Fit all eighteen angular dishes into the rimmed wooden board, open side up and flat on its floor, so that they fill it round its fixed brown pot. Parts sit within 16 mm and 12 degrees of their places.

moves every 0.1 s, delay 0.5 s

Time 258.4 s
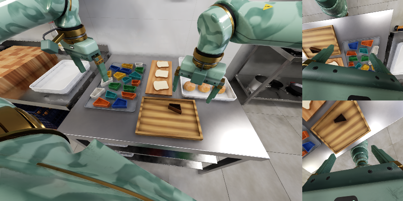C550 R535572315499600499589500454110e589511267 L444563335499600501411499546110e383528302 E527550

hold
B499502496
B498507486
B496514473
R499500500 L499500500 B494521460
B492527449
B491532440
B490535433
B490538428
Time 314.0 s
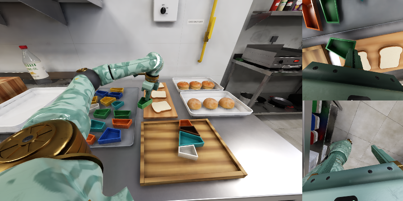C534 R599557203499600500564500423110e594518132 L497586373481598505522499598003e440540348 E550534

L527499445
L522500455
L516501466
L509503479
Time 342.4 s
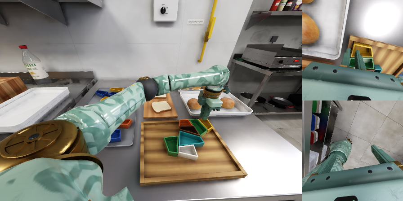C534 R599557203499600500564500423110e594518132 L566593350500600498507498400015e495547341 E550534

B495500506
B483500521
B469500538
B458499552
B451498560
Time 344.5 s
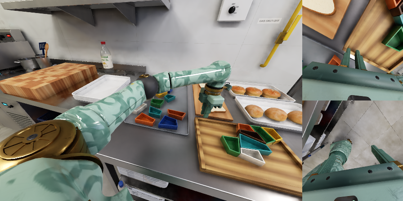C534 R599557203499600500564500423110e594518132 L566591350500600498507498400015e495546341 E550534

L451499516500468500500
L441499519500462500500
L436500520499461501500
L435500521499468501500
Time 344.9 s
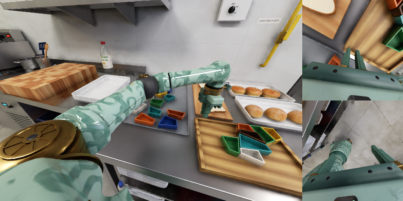C534 R599557203499600500564500423110e594518132 L564591351500600498512498401015e491546343 E550534

L435499522500477501500
L435499521500487501500
L435499521
L435500521500499501500
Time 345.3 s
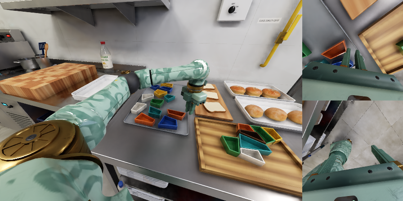C534 R599557203499600500564500423110e594518132 L542591358501600500558499418015e467544350 E550534

L437500521
L446501518
L459501514
L476504508
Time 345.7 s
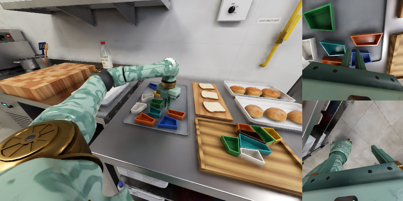C534 R599557203499600500564500423110e594518132 L514591368501600500579499439015e441544348 E550534

L489506503
hold
L499501500
hold
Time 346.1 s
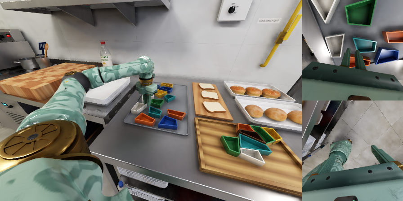C534 R599557203499600500564500423110e594518132 L490591376501600500579499439015e424544342 E550534

hold
hold
hold
hold
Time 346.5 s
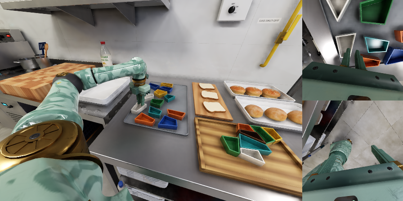C534 R599557203499600500564500423110e594518132 L485593377500600500579500439015e422544341 E550534

hold
L500500499
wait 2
L500499500
L500500500
L500504500500500501500
L499510500
L499515500
L499517500
L499515500
L499512500
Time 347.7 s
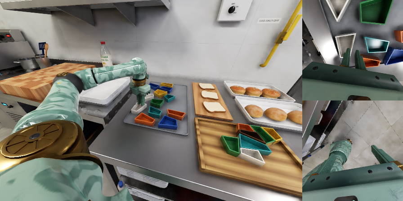C534 R599557203499600500564500423110e594518132 L485594377500600500579500439015e423544341 E550534

L500507500
L500503500
hold
L499500500500500501485
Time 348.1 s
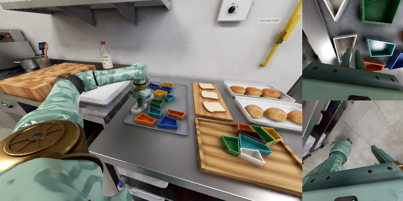C534 R599557203499600500564500423110e594518132 L485601377499600500579500439015e422545341 E550534

hold
L500500499
hold
L500499500
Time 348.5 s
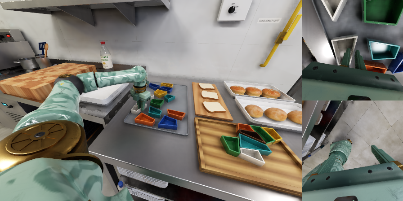C534 R599557203499600500564500423110e594518132 L485603378499600500579500439015e422546341 E550534

L500494500
L500487499
L502476497501502500500
L507467494501505500500
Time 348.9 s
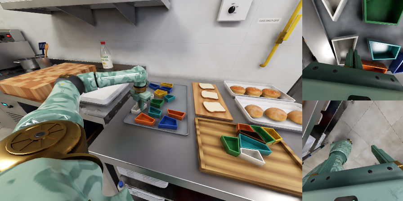C534 R599557203499600500564500423110e594518132 L485603378498600500579501439003e423546341 E550534

L517468486500514500500
L528474477499523500500e518493509
L539485468500532500500
L546493462500538500500
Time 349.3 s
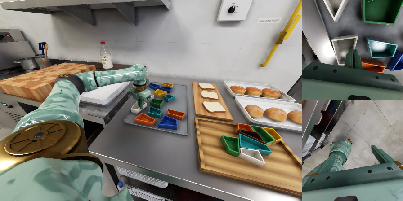C534 R599557203499600500564500423110e594518132 L485597377499600500579501438003e423545341 E550534

L548498460499540500500
L549499460499540499500
L549500460500540499500
L549499459500539499500
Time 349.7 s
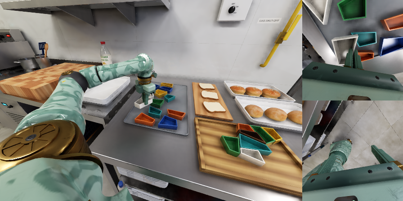C534 R599557203499600500564500423110e594518132 L497586368499600501554501416003e429543344 E550534

L549499459499534500500
L549499460499528500500
L549499460500519499500e553499496
L549499460500510499500e552497492
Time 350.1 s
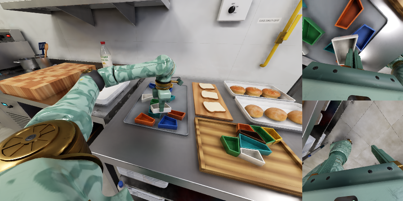C534 R599557203499600500564500423110e594518132 L518586351499600501496501400003e447544349 E550534

L548499461500504499500
L546499463
L538500469
L528501476
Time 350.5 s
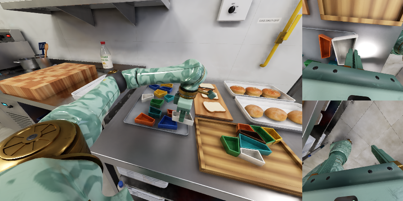C534 R599557203499600500564500423110e594518132 L540586333499600500455500411003e471544349 E550534

L516503487
L507504495499499499500
L502503499
hold
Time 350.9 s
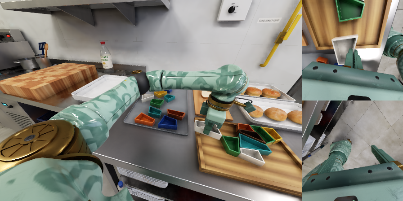C534 R599557203499600500564500423110e594518132 L559586317499600501451500413003e492543343 E550534

hold
hold
L499499500
hold
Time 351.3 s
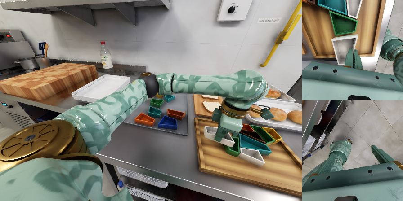C534 R599557203499600500564500423110e594518132 L564588313500600499452499412003e497544340 E550534

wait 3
L499500500501500500500
L499502501
L498503502501500500500
L498504503
L498504502501499499500
L498504502
L498504501501500500500
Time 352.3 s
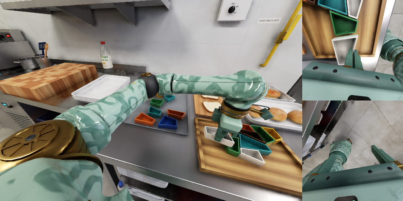C534 R599557203499600500564500423110e594518132 L563588314500600500452500412003e497545340 E550534

L499504501501500500500
L499504500
L500504500
L501504499
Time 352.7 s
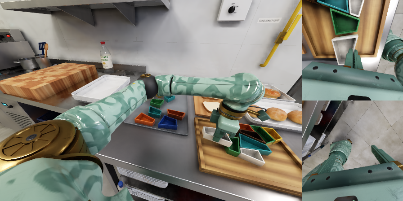C534 R599557203499600500564500423110e594518132 L563590315501600502453502412003e496546341 E550534

L501504499
L501504499
L502504499
L501504499
